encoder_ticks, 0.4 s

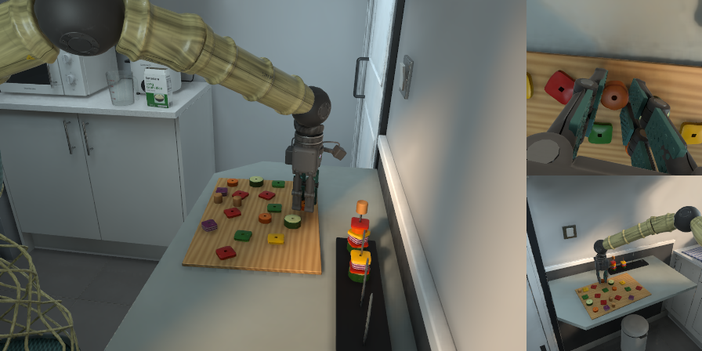R joints 114 24 38 71 -51 -62 56, 926 -244 47, 0 1 -100, -49 -87 -1, 27. Torso joints 686. Camera 637 -1072 525, 20 88 -43, 98 -22 1
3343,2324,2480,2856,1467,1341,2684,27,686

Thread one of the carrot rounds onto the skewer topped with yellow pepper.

3388,2355,2493,2829,1475,1270,2618,26,684
